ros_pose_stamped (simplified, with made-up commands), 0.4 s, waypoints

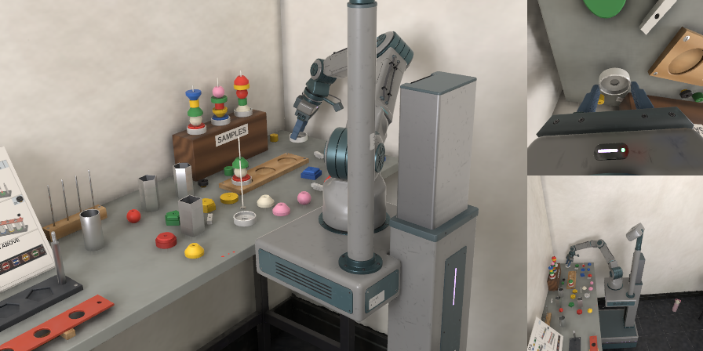R 604 -391 58, 37 17 -91, -42 91 0, 57. Base. Camera -842 1128 789, 67 -63 -39, -70 -71 -5
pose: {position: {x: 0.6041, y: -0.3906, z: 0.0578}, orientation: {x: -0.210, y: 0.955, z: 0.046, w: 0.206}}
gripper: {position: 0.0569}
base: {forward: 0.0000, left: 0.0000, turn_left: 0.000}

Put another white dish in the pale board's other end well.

pose: {position: {x: 0.5060, y: -0.3037, z: 0.0701}, orientation: {x: -0.396, y: 0.892, z: 0.091, w: 0.197}}
gripper: {position: 0.0470}
